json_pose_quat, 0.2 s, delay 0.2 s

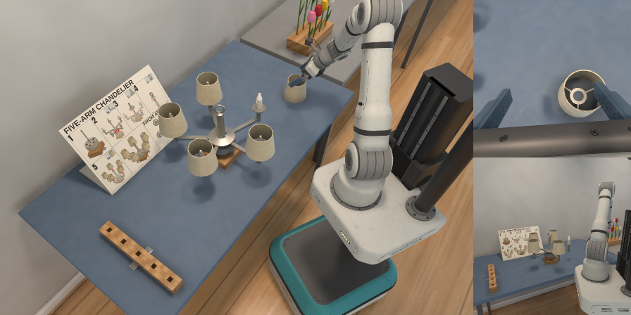R -48 -543 162, 37 -49 -79, -80 -59 -1, 110. Base. Camera 676 426 1157, -25 -56 -79, -90 43 -2
{"arm": {"position": [-0.048, -0.543, 0.162], "rotation": [0.143, 0.842, -0.428, 0.295], "gripper": 0.110}, "base": [0.000, 0.000, 0.000]}

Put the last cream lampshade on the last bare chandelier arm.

{"arm": {"position": [-0.088, -0.577, 0.123], "rotation": [0.181, 0.788, -0.522, 0.272]}}
